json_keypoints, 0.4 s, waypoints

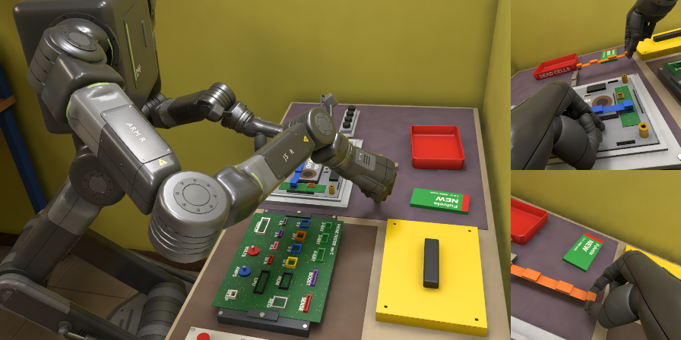R 524 -144 38, 11 34 -93, 97 -26 2, 1, tips 15 35 124, 16 57 125, 7 45 63, -10 43 56, -22 42 51. L 347 0 17, 24 -42 -87, -96 1 -27, 0, tips 21 -44 80, 17 -48 124, 6 -44 74, -10 -40 66, -23 -38 60. Base. Camera 362 -992 636, -7 85 -53, 99 2 -10
{"right": {"points": [509.9, -184.7, 150.6, 513.5, -141.6, 38.2, 533.9, -147.1, 38.7], "thumb": [14.6, 34.9, 123.9], "index": [15.9, 57.1, 125.2], "middle": [6.5, 45.0, 62.8], "ring": [-10.0, 42.5, 56.1], "little": [-21.7, 41.6, 50.9]}, "left": {"points": [317.9, 51.2, 121.4, 337.2, 0.5, 13.9, 356.4, 0.2, 19.4], "thumb": [21.5, -44.0, 80.3], "index": [17.2, -47.7, 124.4], "middle": [5.9, -43.6, 74.4], "ring": [-10.1, -39.7, 66.3], "little": [-22.5, -38.3, 60.2]}, "base": [0.0, 0.0, 0.000]}

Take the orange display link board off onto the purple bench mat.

{"right": {"points": [510.1, -183.4, 142.2, 514.6, -141.6, 29.4, 534.0, -147.4, 29.8], "thumb": [19.8, 67.3, 107.4], "index": [22.7, 26.1, 107.6], "middle": [6.5, 44.9, 62.7], "ring": [-10.5, 42.1, 56.6], "little": [-21.0, 40.7, 51.6]}, "left": {"points": [321.0, 50.2, 108.0, 338.0, 1.1, -0.6, 357.4, 0.7, 4.4], "thumb": [21.5, -44.2, 80.4], "index": [14.3, -62.6, 127.2], "middle": [5.9, -43.6, 74.3], "ring": [-10.1, -39.7, 66.2], "little": [-22.4, -38.3, 60.7]}}
